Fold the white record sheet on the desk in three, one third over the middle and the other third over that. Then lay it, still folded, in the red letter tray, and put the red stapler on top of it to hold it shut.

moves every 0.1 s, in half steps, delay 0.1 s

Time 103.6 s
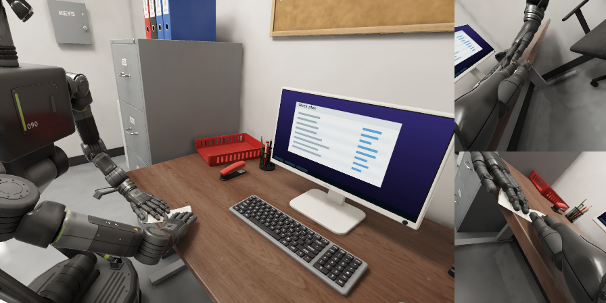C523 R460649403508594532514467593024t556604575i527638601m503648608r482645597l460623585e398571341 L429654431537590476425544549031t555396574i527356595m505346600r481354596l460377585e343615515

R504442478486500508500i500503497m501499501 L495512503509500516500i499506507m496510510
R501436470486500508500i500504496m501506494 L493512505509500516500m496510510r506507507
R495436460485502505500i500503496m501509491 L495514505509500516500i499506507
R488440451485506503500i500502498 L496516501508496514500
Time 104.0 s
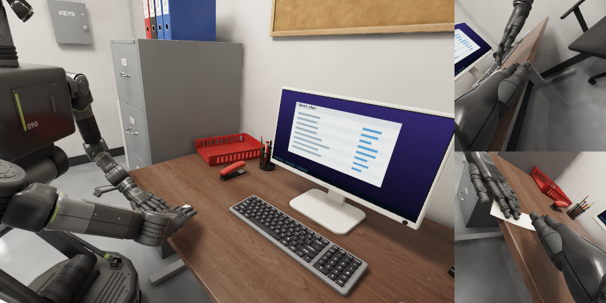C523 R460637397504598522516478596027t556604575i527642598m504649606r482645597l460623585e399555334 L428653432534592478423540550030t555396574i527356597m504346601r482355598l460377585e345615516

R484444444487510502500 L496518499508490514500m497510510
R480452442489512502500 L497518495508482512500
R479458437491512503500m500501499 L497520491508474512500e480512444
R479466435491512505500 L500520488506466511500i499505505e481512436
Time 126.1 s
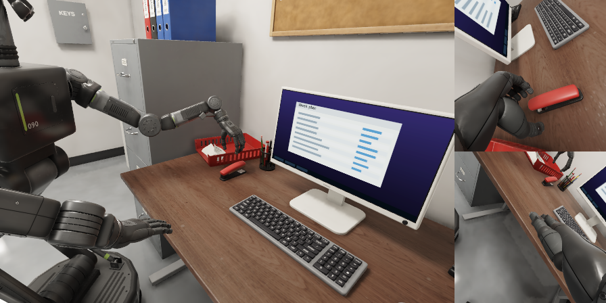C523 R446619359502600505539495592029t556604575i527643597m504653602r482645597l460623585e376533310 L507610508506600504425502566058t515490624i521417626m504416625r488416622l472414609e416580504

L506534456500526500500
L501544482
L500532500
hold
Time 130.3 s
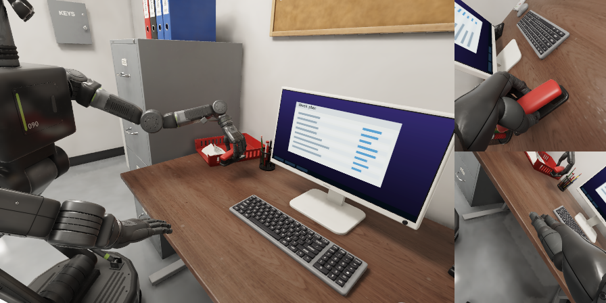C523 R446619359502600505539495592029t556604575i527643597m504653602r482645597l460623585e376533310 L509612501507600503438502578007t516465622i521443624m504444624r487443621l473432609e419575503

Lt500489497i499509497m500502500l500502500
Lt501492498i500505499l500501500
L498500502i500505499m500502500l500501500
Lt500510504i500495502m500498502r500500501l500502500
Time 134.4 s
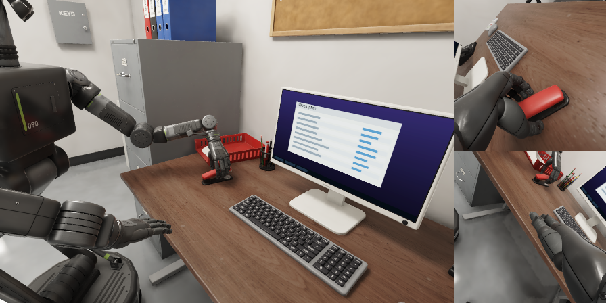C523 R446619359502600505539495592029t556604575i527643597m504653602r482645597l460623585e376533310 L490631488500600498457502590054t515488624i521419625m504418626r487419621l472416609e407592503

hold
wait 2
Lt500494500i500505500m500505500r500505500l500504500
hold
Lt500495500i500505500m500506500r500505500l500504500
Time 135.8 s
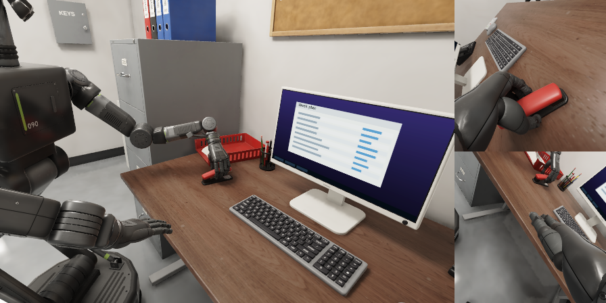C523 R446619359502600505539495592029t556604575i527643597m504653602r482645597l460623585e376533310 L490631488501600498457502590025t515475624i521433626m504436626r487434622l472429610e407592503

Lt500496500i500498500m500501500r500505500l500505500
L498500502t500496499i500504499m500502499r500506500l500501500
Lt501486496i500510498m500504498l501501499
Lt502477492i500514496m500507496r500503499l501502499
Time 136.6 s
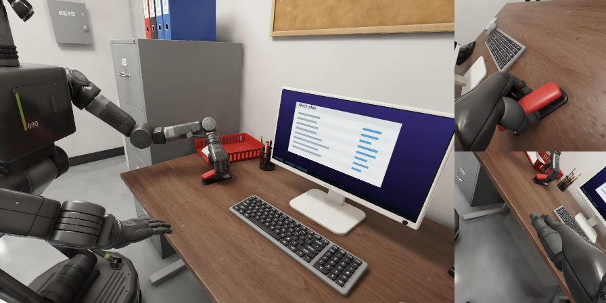C523 R446619359502600505539495592029t556604575i527643597m504653602r482645597l460623585e376533310 L490632488501600498457502590016t516469623i521436625m504440625r488440621l473433609e407592503

Ll501502500
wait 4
L500496500
hold
hold
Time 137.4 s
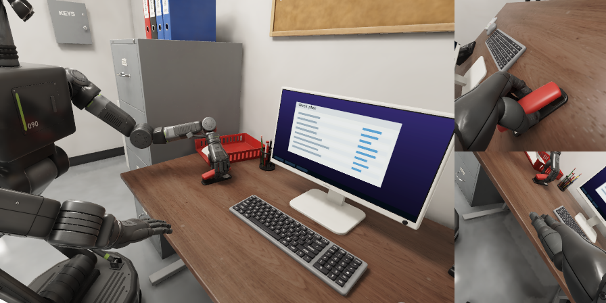C523 R446619359502600505539495592029t556604575i527643597m504653602r482645597l460623585e376533310 L490631488501600498457502590016t516469623i521436625m504440625r488441621l473433609e407592503

hold
L498476500
L498454502
L498440502
L498440502
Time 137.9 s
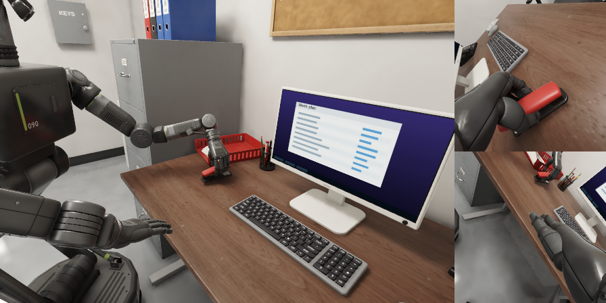C523 R446619359502600505539495592029t556604575i527643597m504653602r482645597l460623585e376533310 L490625488501600498457502590016t516469623i521436625m504440625r488441621l473433609e408591503

L498442500t499480493i500514496m500506497
L500442500
L498444502
L500446502
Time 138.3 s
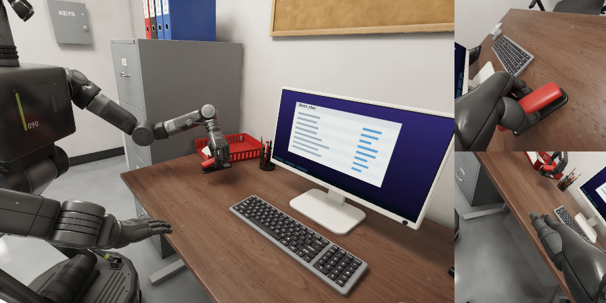C523 R446619359502600505539495592029t556604575i527643597m504653602r482645597l460623585e376533310 L490614488501600498457502590016t516469623i521436625m504440625r488441621l473433609e410589503

L498464502
hold
hold
hold
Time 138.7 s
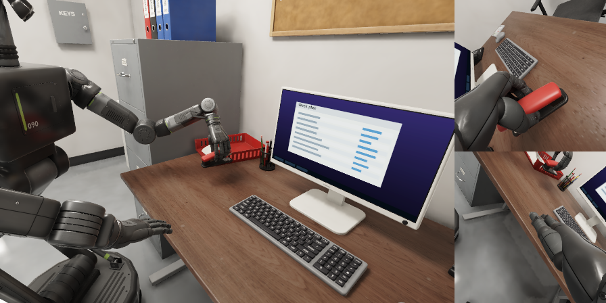C523 R446619359502600505539495592029t556604575i527643597m504653602r482645597l460623585e376533310 L490610488501600498457502590016t516469623i521436625m504440625r488441621l473433609e411587504

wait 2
L501494506500498500500e503498494
L511490520500492498500t498480494m500506498l501502500e509492495
L525482541500482498500e514482499
L537476566498472498500e521470506
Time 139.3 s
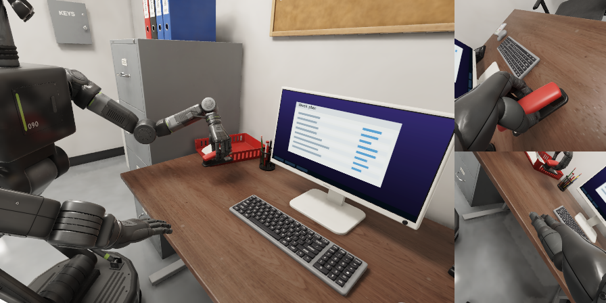C523 R446619359502600505539495592029t556604575i527643597m504653602r482645597l460623585e376533310 L492609492501600498452502588016t516470623i521437625m504440625r488441621l473433609e412586503

L545470589498464500500e527458511
L548468608498458498500e528452515
L547466624499450496500e529448517
L539470635499446496500e525448519
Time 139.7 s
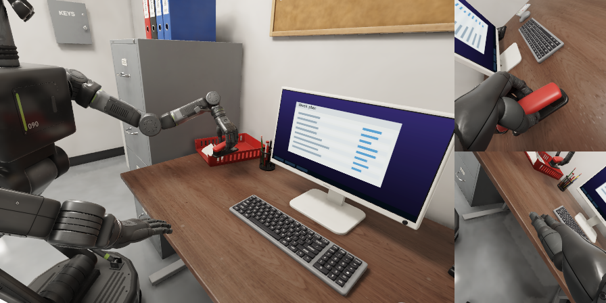C523 R447619359502600505539495592029t556604575i527643597m504653602r482645597l460623585e376533310 L502603512503600497430504571017t515470623i521437625m504440625r488441621l473433609e417577506

L530476639501446496500e523448520
L520484638501448496500e519452522
L511492630501450496500e515458519
L504502614501454496500e512466512
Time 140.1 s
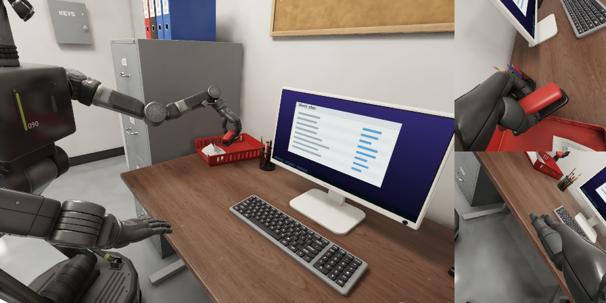C523 R446619359502600505539495592029t556604575i527643597m504653602r482645597l460623585e376533310 L507601535506600498411506546017t515470623i521437625m504440625r488441621l473433609e421570509

L499510597501458496500e509472504
L494514578503464496500e508478499
L493516560503470496500e507480493
L494518544503478496500e506482491
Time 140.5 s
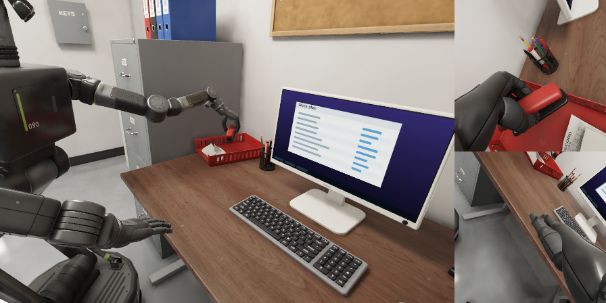C523 R446619359502600505539495592029t556604575i527643597m504653602r482645597l460623585e376533310 L507604555509600500402509518017t515470624i521437625m504440625r488441621l473433609e423563511

L497516528503484496500e508482489
L499512518503488496500e508486489
L498506510500490498500e506488491
L497504506e503490494
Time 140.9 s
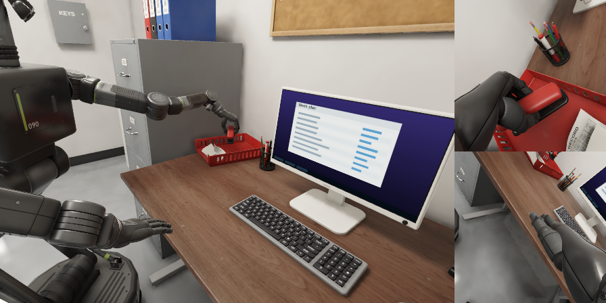C523 R447619359502600505539495592029t556604575i527643597m504653602r482645597l460623585e376534310 L507608559511599501401511509017t515470624i521437625m504440625r488441621l473433609e425560509

Le502490500
L498498500502498500500
hold
hold
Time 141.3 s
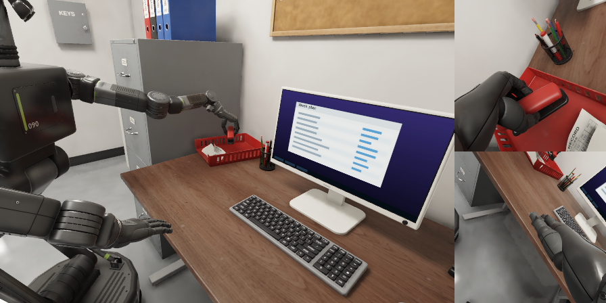C523 R446619359502600505539495592029t556604575i527643597m504653602r482645597l460623585e376533310 L507608560511599502401511507017t515470624i521437625m504440625r488441621l473433609e425559509

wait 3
Lt500479493m500505498r501504499
hold
hold
L490516500498492500500
L484536501498482500500
L482546501498476500500
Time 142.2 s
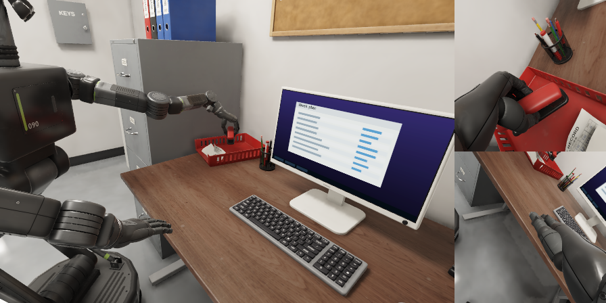C523 R446619359502600505539495592029t556604575i527643597m504653602r482645597l460623585e376533310 L506610560510599501401510504016t515470623i521437625m504440625r488441622l473433609e424562506

L484536499500478498500
L482528497500482498500
L477520494500486500500
L475506493500490500500
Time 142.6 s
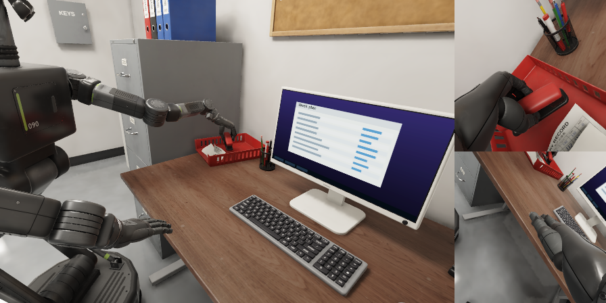C523 R447619359502600505539495592029t556604575i527643597m504653602r482645597l460623585e376533310 L503618559511599502401511491016t515470623i521437625m504440625r488441622l473433609e424566501

L471500491500494500500
L469496490500496500500
L469494490500494500500
L471494491500494500500
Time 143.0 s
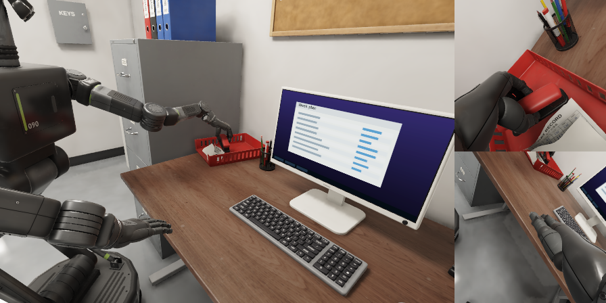C523 R446619359502600505539495592029t556604575i527643597m504653602r482645597l460623585e376533310 L498619558511599503402511486016t515470623i521437625m504440625r488441622l473433609e423569494

L471496491500494502500
L473496493500494502500e500500476
L473496491
L475494492500494500500
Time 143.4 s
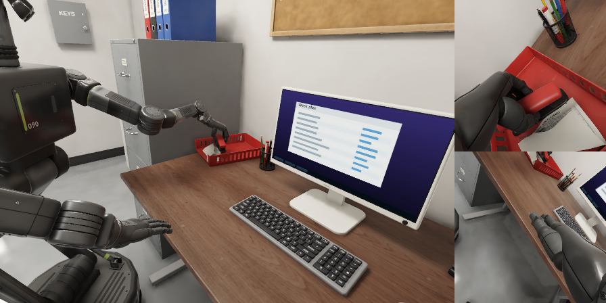C523 R446619359502600505539495592029t556604575i527643597m504653602r482645597l460623585e376533310 L492619556510599503402511481016t515470623i521437625m504440625r488441622l473433609e422570487

L475496492e491514480
L483496495498496500500
hold
hold
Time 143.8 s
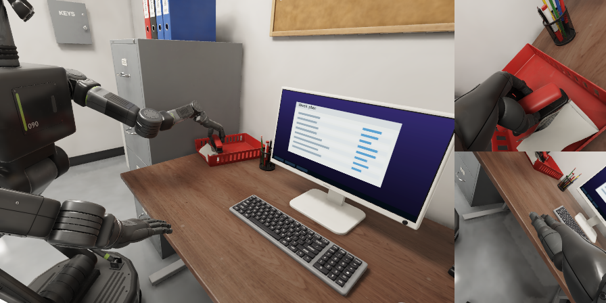C523 R446619359502600505539495592029t556604575i527643597m504653602r482645597l460623585e376533310 L488619554510599503403511478016t515470623i521437625m504440625r488441622l473433609e421572484

hold
hold
hold
L500496502
Lt500480494m501504499r500505498
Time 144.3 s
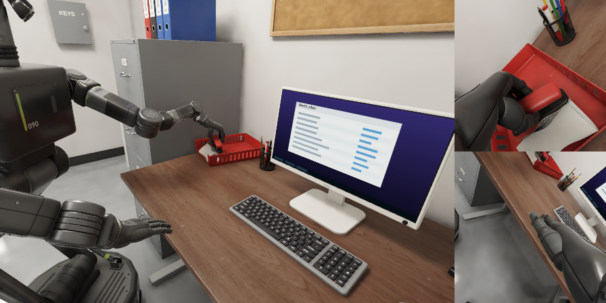C523 R446619359502600505539495592029t556604575i527643597m504653602r482645597l460623585e376533310 L489619555510599503403511478016t515470623i521437625m504440625r488441622l473433609e421572484

L500496502
hold
hold
L492498497504500501500
L487500494506502501500e488520490
